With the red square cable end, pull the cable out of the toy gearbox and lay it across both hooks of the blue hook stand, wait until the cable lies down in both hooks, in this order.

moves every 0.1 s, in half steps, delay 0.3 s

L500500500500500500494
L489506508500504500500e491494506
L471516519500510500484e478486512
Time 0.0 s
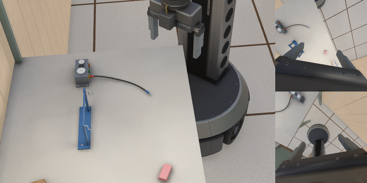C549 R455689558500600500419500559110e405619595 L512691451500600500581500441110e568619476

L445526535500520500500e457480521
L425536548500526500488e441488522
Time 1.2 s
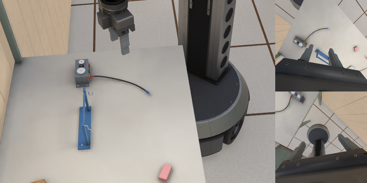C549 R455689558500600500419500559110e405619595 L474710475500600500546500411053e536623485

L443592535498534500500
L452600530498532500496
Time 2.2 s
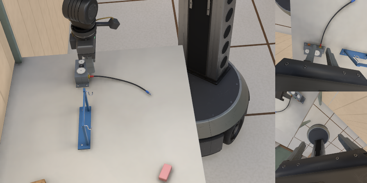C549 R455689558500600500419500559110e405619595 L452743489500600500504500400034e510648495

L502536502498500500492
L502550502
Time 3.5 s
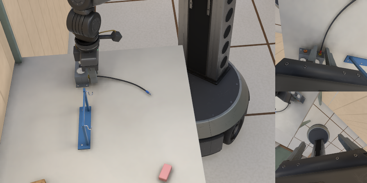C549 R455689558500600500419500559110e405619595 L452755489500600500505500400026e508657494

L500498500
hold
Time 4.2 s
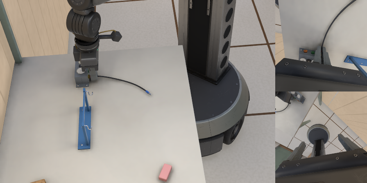C549 R455689558500600500419500559110e405619595 L452755489500600500505500400004e508657494

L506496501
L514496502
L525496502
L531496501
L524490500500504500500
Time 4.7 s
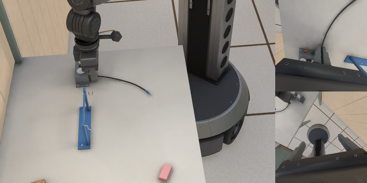C549 R454689558500600500419500559110e405619595 L452755489500600499505499400004e508657494

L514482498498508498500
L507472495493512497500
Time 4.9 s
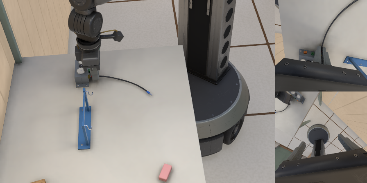C549 R454689558500600500419500559110e405619595 L454755489500600499505499400004e510657492

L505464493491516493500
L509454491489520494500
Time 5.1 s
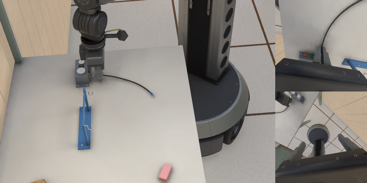C549 R455689558500600500419500559110e405619595 L457755489500600499504499400005e512656490

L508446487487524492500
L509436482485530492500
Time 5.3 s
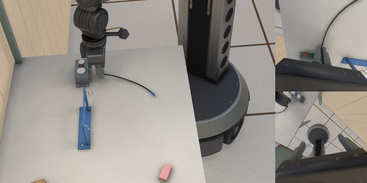C549 R455689558500600500419500559110e405619595 L458752489501600498501498400006e512653490

L507430481484534490500e499454520
L504426475482536491500
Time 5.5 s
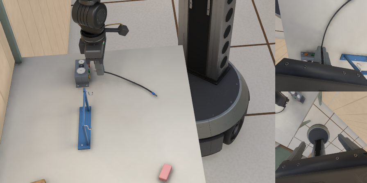C549 R454689558500600500419500559110e405619595 L458748488502600494494494400004e512649492

L503430471482536489500
L499434466482536489500
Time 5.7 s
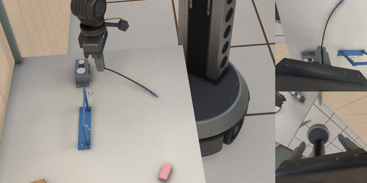C549 R455689558500600500419500559110e405619595 L459742487504599489484489402004e512644494

L494438460482534489500
L489442457480534491500e496474523
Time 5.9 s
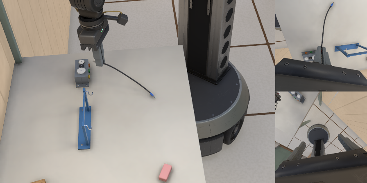C549 R454689558500600500419500559110e405619595 L460735484505598483472485405004e512640496

L486446452480534491500e499480518
L484450450482536491500
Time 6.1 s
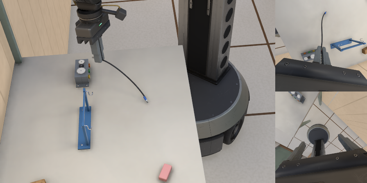C549 R455689558500600500419500559110e405619595 L460728481506597476460480410004e512635499

L479452447482536491500
L476458449480534491500
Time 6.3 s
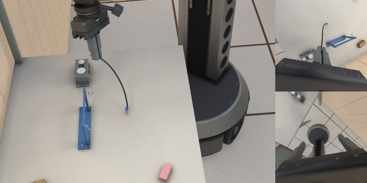C549 R455689558500600500419500559110e405619595 L459722477506595469449476417004e511632502

L470468454480534491500e489506510
L471478458483532493500e490516500
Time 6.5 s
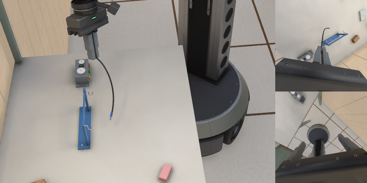C549 R455689558500600500419500559110e405619595 L457718472505593463439473425004e511631503

L474486464487526494500e493520495
L477490471489522494500e492518499
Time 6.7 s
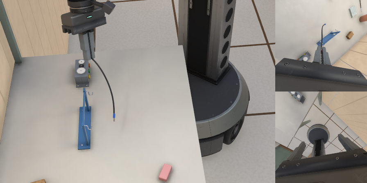C549 R455689558500600500419500559110e405619595 L455713467503590457430471435004e510629506

L478494479491518495500e490516502
L482498487493512497500e492514501
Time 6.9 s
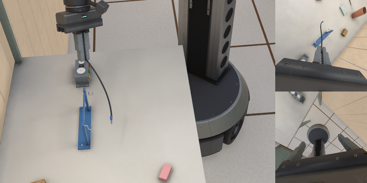C549 R454689558500600500419500559110e405619595 L452711463501587451422470445004e509631506

L485504492494508499500e494514499
hold
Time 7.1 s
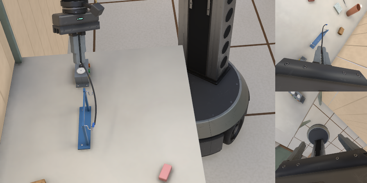C549 R455689558500600500419500559110e405619595 L450710460499586448418470452004e508633506

hold
hold
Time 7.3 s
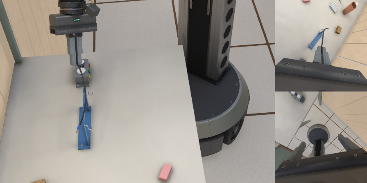C549 R455689558500600500419500559110e405619595 L448710458497584446415470457004e507634506

hold
hold
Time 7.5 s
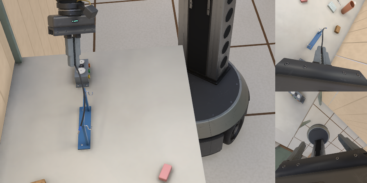C549 R454689558500600500419500559110e405619595 L446710458496583445414469459004e507635506

hold
hold
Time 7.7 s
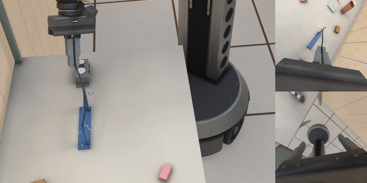C549 R455689558500600500419500559110e405619595 L447710458496583445414469459004e507635506

L500500500
hold
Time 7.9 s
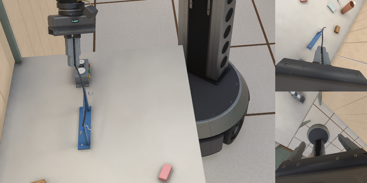C549 R455689558500600500419500559110e405619595 L447710458496583445414469459004e507635506

L502504500
L504508499
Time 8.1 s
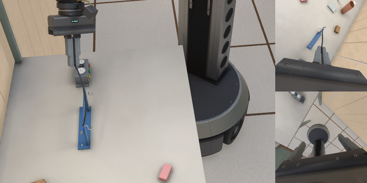C549 R454689558500600500419500559110e405619595 L447710458496583445414469459004e507635506

L504516497
L506522497
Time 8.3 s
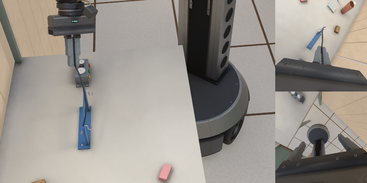C549 R455689558500600500419500559110e405619595 L446710458496583445414469459004e507635506

L506528497
L502530500
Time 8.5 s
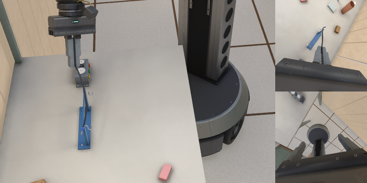C549 R454689558500600500419500559110e405619595 L447711458496583445414469459004e507635505

L500530502
L500530502
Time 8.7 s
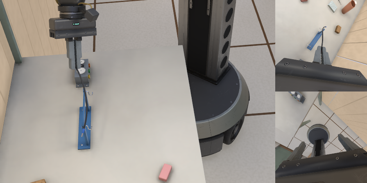C549 R455689558500600500419500559110e405619595 L447713457496583445414469459004e507636505

L503534508502502502500
L506540515505504503500
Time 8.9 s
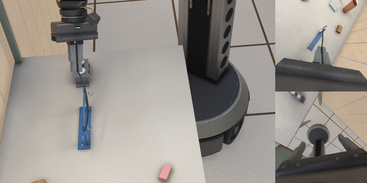C549 R455689558500600500419500559110e405619595 L448716457496583445414469459004e507638504

L510544523509508507500
L511550529518514509500
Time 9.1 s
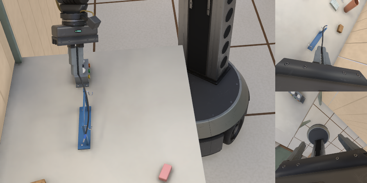C549 R455689558500600500419500559110e405619595 L447719458496583445414469459004e506640503

L513546528525518514500
L512540522529518518500
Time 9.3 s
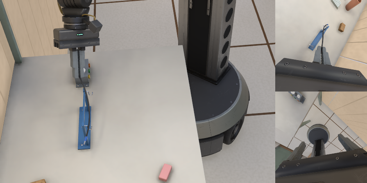C549 R454689558500600500419500559110e405619595 L448723459495584446414469459004e507641501

L511530517533518519500
L506526513535518517500
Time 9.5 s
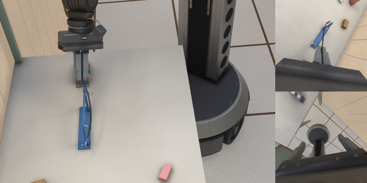C549 R454689558500600500419500559110e405619595 L449727461491586450413468461004e510641497

L504526510530518513500
L503532506522518511500
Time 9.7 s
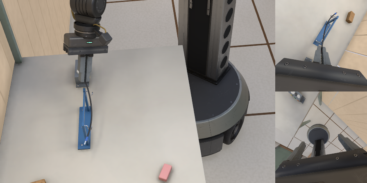C549 R454689558500600500419500559110e405619595 L450731464483590459413467464004e516642490

L503536506513516506500
L502530502507514503500e510516488
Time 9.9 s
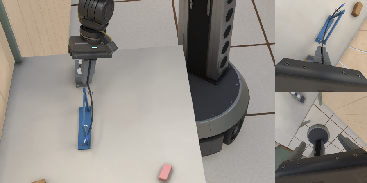C549 R455689558500600500419500559110e405619595 L451734465476592471413466465004e523644484

L500518502
L500506500500504500500
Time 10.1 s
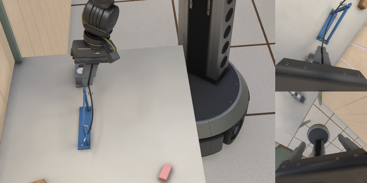C549 R455689558500600500419500559110e405619595 L451737466471594480412466467004e527646480

hold
hold
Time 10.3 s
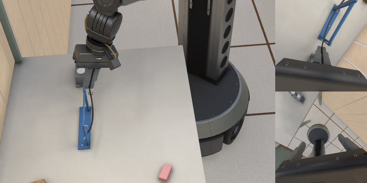C549 R455689558500600500419500559110e405619595 L451740466469594484411465471004e529649478

hold
hold
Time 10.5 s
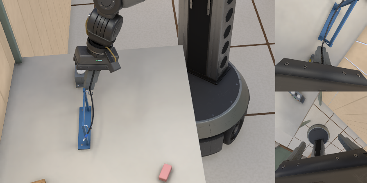C549 R455689558500600500419500559110e405619595 L451741466468594485410465472004e529649478

hold
L500500500500500500516
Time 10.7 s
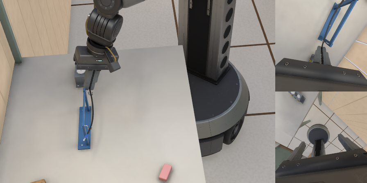C549 R455689558500600500419500559110e405619595 L451741466468594485410465472004e529649478

hold
hold
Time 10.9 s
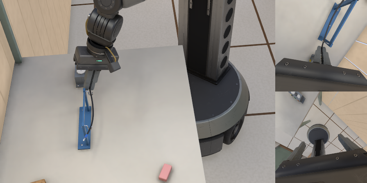C549 R455689558500600500419500559110e405619595 L451741466468594485410465472004e529649478

hold
L500498502500500500503
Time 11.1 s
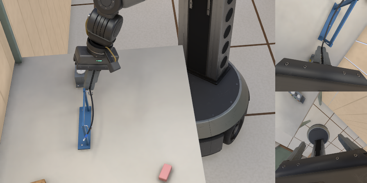C549 R455689558500600500419500559110e405619595 L451741466468594485410465472010e529649478

L505486505
L509472509500500500506
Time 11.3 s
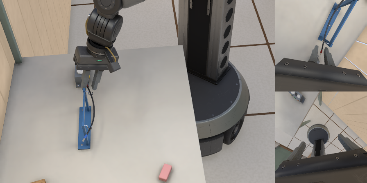C549 R455689558500600500419500559110e405619595 L451741466468594485410465472020e529649478

L514454512
L523442517498500498514
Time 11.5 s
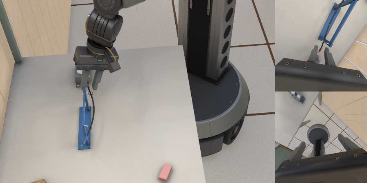C549 R455689558500600500419500559110e405619595 L451741466469594485410465472023e529649478

L540434508493500493500
L560434494486498486518
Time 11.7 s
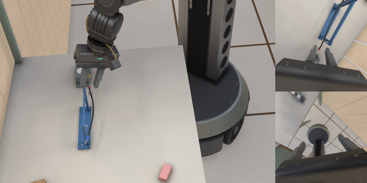C549 R454689558500600500419500559110e405619595 L452739467468594485410465472029e530647478

L574436482481498481500
L581442475476498479513e522432523
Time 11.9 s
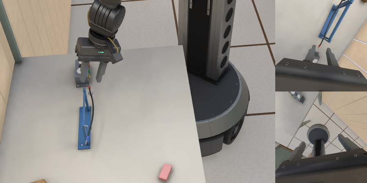C549 R455689558500600500419500559110e405619595 L454734468469594484410465473043e532643478

L573452476479498481500
L558462481483498484500
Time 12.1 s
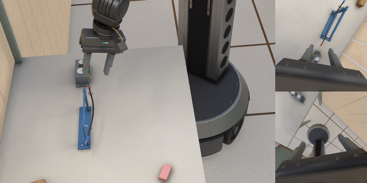C549 R455689558500600500419500559110e405619595 L459727468472594480409468474057e535637479

L535478488490498489500
L513492494
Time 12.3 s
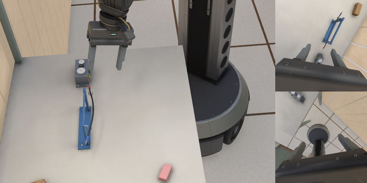C549 R455689558500600500419500559110e405619595 L467721466478594473407472475070e537630480

hold
hold
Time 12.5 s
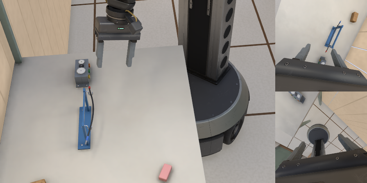C549 R455689558500600500419500559110e405619595 L473717464483593467406475477070e539626482

hold
hold
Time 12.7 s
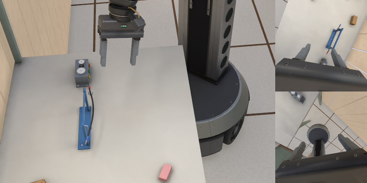C549 R455689558500600500419500559110e405619595 L475716463485593465406476477070e539625483

hold
L500502500
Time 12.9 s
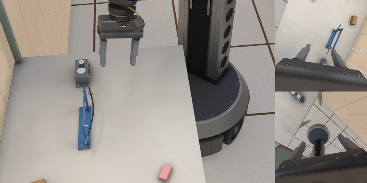C549 R454689558500600500419500559110e405619595 L474716463486593465406476476070e539625483

hold
hold
hold
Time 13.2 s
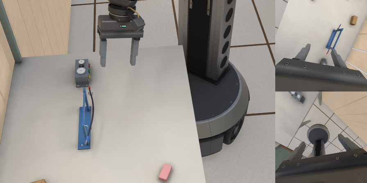C549 R455689558500600500419500559110e405619595 L474716463486593465406477476070e539625483

hold
hold
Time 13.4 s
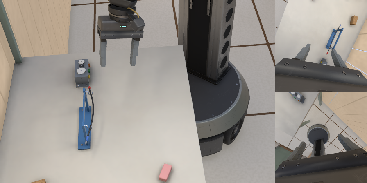C549 R455689558500600500419500559110e405619595 L474717463486593465406477476070e539625483

hold
hold
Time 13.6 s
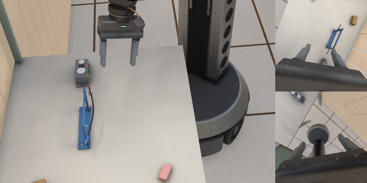C549 R455689558500600500419500559110e405619595 L474717463486593465406477476070e539625483

hold
hold
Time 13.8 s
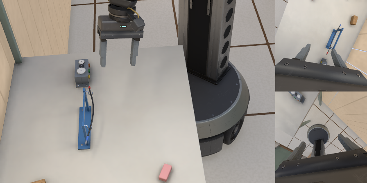C549 R455689558500600500419500559110e405619595 L474717463486593465406477476070e539625483

hold
hold
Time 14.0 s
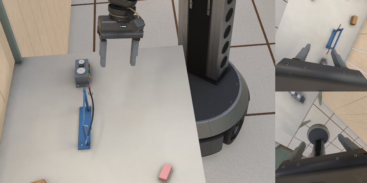C549 R455689558500600500419500559110e405619595 L474717463486593465406477476070e539625483

hold
hold
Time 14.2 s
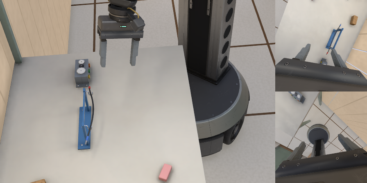C549 R455689558500600500419500559110e405619595 L474717463486593465406477476070e539625483

hold
hold
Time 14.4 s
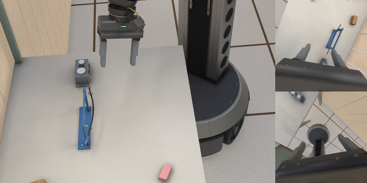C549 R455689558500600500419500559110e405619595 L474717463486593465406476476070e539625483

hold
hold
